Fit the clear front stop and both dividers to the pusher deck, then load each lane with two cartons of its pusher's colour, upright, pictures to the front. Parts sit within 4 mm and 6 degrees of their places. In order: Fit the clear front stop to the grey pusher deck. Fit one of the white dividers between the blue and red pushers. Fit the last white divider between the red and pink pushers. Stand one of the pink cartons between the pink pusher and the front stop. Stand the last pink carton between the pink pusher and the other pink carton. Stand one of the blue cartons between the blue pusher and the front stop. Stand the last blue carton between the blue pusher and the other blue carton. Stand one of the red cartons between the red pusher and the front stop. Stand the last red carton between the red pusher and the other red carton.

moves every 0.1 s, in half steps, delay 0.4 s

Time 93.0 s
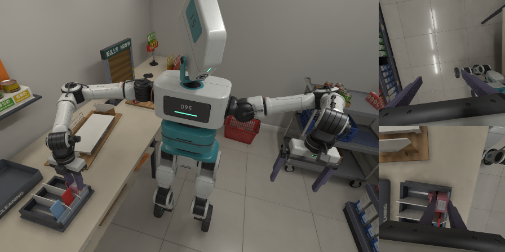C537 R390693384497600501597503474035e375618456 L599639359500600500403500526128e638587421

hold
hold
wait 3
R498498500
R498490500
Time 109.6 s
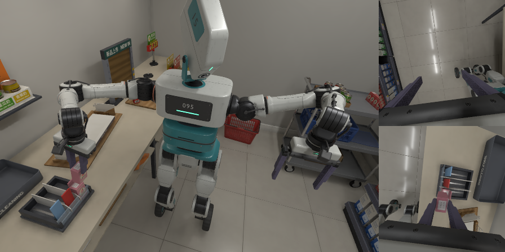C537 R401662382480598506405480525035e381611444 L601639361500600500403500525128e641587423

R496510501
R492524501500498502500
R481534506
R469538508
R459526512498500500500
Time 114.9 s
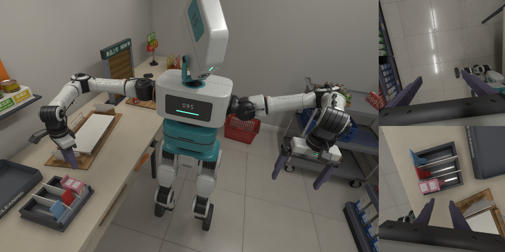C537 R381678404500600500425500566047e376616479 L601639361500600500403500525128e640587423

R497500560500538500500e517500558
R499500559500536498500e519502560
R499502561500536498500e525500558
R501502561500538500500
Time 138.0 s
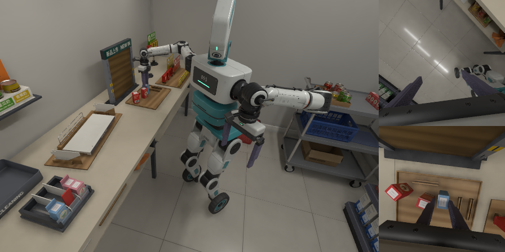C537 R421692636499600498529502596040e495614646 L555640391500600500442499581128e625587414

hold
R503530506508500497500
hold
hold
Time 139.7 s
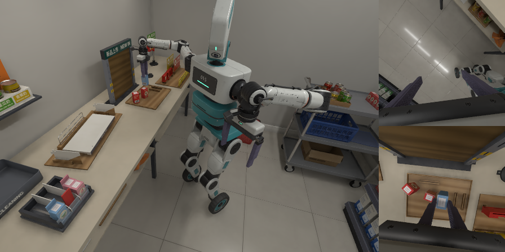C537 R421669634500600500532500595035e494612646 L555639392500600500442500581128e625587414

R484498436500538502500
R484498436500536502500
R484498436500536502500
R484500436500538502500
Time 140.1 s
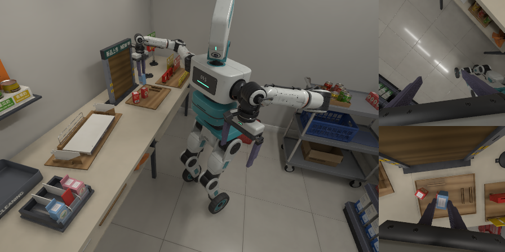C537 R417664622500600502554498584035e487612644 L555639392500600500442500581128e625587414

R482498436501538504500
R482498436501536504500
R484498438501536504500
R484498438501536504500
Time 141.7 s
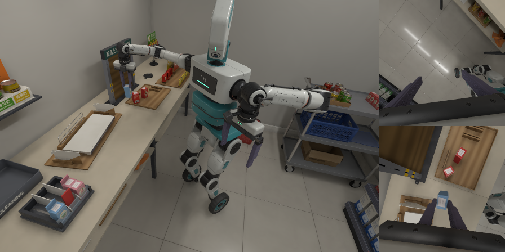C537 R402663566495600508599506488035e450616618 L555639392500600500442500581128e625587414

R484498436499536506500e473494444
R484498438499536508500e477482443 Le500500500
R482498438499536508500e482482444
R482498436499536508500e483486440
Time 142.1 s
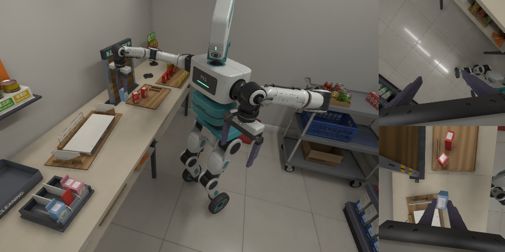C537 R398662550493599510590510458035e441617602 L555639391500600500442500581128e625587414

R482498436499534508500e484482436
R485496440498534509500e489484443
R487498454497528507500e494492454
R490498469499518504500
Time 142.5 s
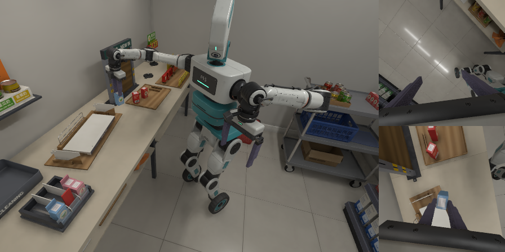C537 R395662538492599512577514438035e437614593 L555639392500600500442500581128e625587414

R495498485
hold
R500500500500500500500
R500498500
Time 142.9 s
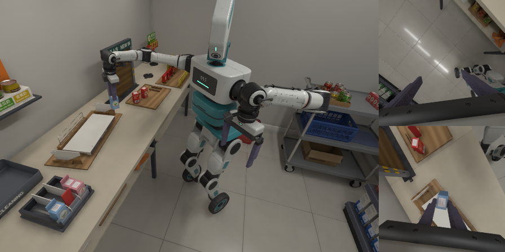C537 R391662525490599514557517420035e435611579 L555639391500600500442500581128e625587415

hold
hold
hold
R500494498497500505500
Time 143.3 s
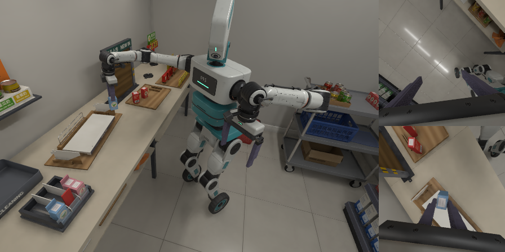C537 R391662524489598514555517418035e434611578 L555639392500600500442500581128e625587415

R500488498494498511500
R500478498489496518500
R499472496486496523500
R499468494486494525500
R501470494486494525500
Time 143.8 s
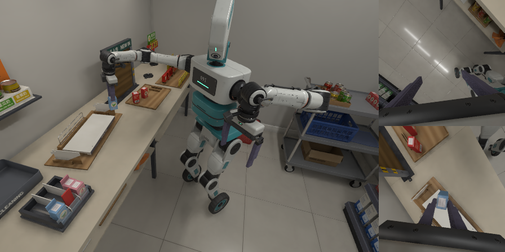C537 R390661523487598512555518418035e435611579 L555639391500600500442500581128e625587415

R501476496490496520500
R500482498492498514500
R500490498
hold
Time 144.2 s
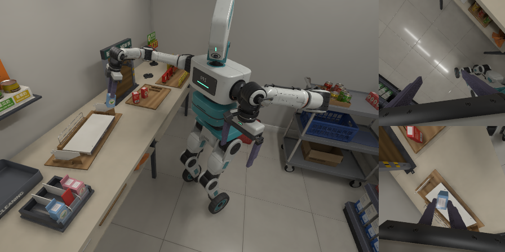C537 R390655522469595502555520419035e436611588 L555639392500600500442500581128e625587415

R500500498500500500500
hold
B501500501
B505500506
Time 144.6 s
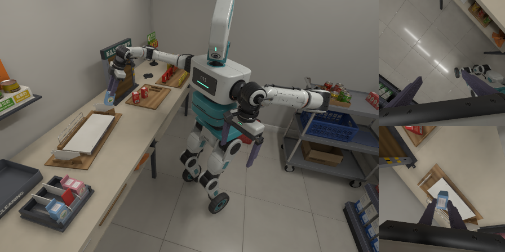C537 R390652522461592497554520419035e437611593 L555639392500600500442500581128e625587415

B513500517
B522501530
R499500496 L500502498 B530501541
L502502498 B537502551
R499500496 B544502560
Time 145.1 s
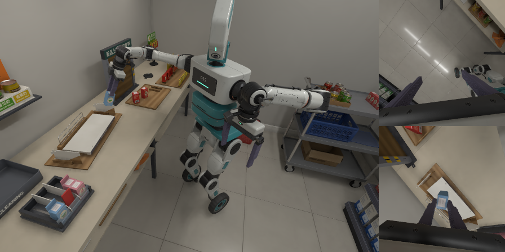C537 R390652520461592497555520419035e436611592 L555639391500600500441500581128e625587415

R499500496 B550503567
L502502498 B553503572
R502500498500498502500 B555504575
B556504577
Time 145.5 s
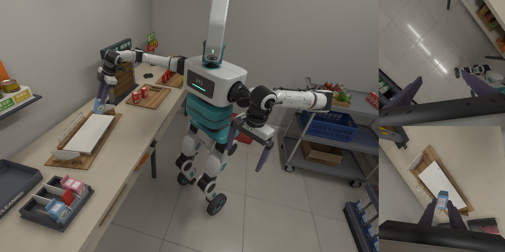C537 R383652493462592492564520426035e420611569 L562639384500600500432500573128e628588416

B556504576
B553504573
B550504568
B545503562
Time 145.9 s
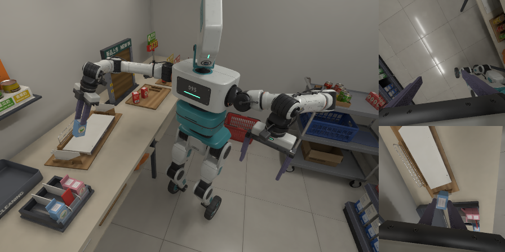C537 R377652441464592484579520442035e398611523 L576639374500600500418500557128e634588419

R500496502 L500500500 B539502553
B531501543
B524501533
R499498504 B515500521
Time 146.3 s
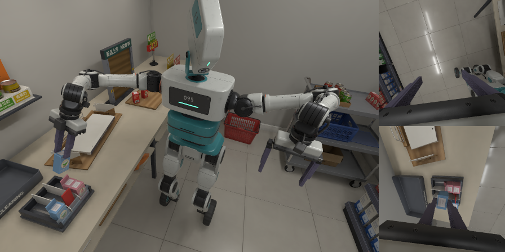C537 R384652387469592477590521461035e385611472 L592639366500600500407500537128e639588423

B506500509
R497498505 L496498501
hold
L500500500
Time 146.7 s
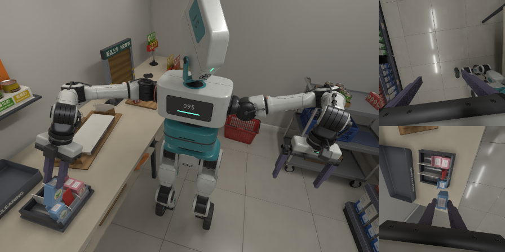C537 R394652355472592472594521474035e384611440 L603639363500600500403500524128e642588426

R502500500500502500500
hold
hold
hold
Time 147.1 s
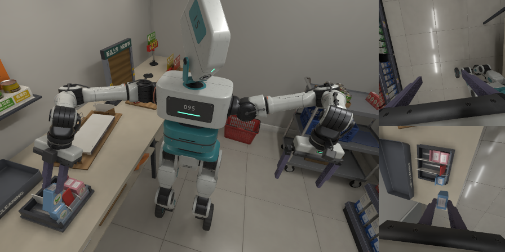C537 R395652353472592472595521475035e383611437 L604639363500600500403500523128e642587426

R498512502
R494524503500500502500
R481536508
R469538510502502500500
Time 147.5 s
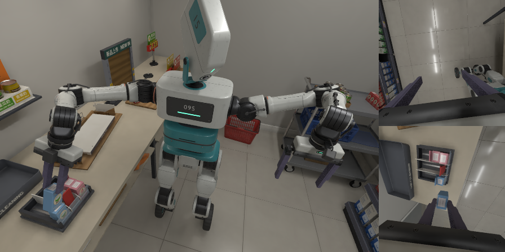C537 R395652353472592472594521474035e383611437 L604639363500600500403500523128e642587426

R459526512
R454510513
R454502513
R454502513
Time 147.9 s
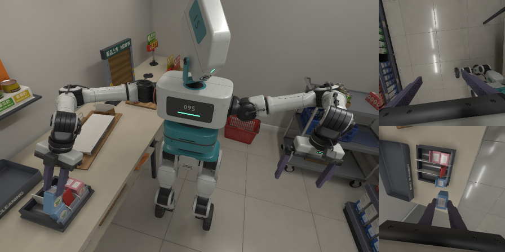C537 R392658354471592472594522474035e383613439 L604639362500600500403500523128e642587426

R457508512
R461516511
R473530509
R485544505
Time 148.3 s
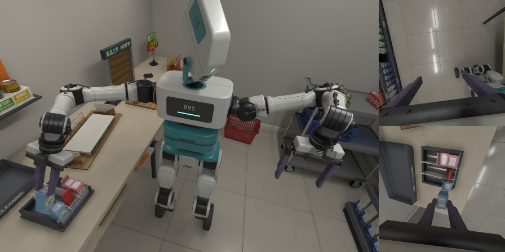C537 R382661356472592473594521474035e380614444 L604639362500600500403500523128e642587426

R491562504502500502500
R491574504504500499507
R494582503505498493507
R494584503504498487507
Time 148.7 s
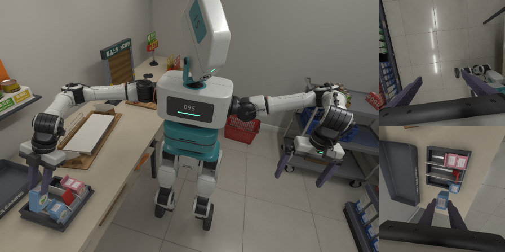C537 R375664358471591472594522473037e379616449 L605639363500600500403500523128e642587426

R495584505503498485507
R491570506503500485507
R491536498497500484497
R498510502498500488500
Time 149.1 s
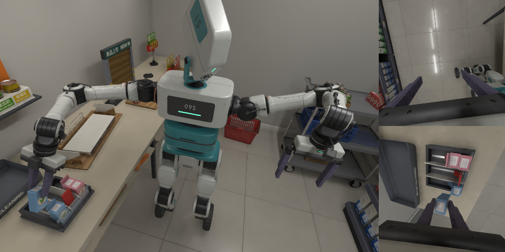C537 R373671359474591469595518473042e378618452 L605639363499600500403500523128e642587426

hold
hold
R498502498500500500497
hold
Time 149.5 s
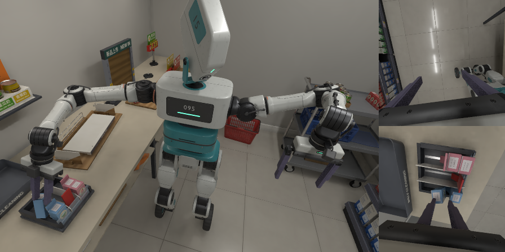C537 R372681359483594469596509474039e378621454 L604639363500600500403500523128e642587426

R500502500500500500497
hold
R500502500502500500497
hold
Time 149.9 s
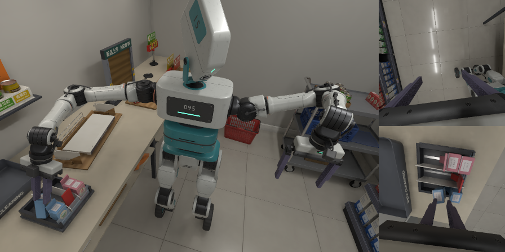C537 R372681359484594469596508474031e378621455 L604639363500600500403500523128e642587426

R500502500500500500497
hold
R500504500500500500497
hold
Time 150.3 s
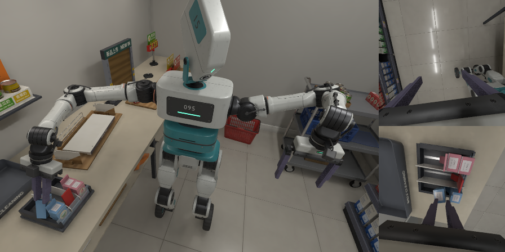C537 R372681359484594470596508474025e378621455 L604639363500600500403500523128e642587426

R500504498500500500497
hold
R498504500500500500497
R498504500
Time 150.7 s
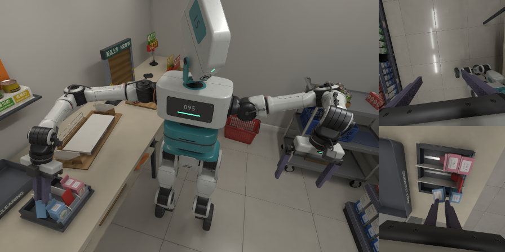C537 R372681359483594469596508474020e378620455 L604639363500600500403500523128e642587426

R498504500500500498497
hold
R498506498502500500497
hold
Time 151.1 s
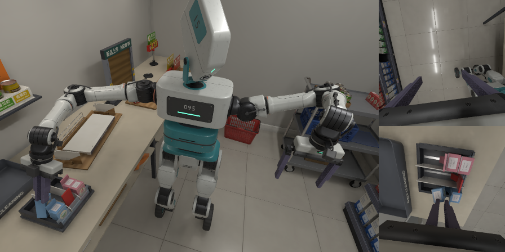C537 R372681359483594469596508473015e378620455 L604639363500600500403500523128e642587426

R498506498500500500497
hold
R498508500500500500497
R498502502
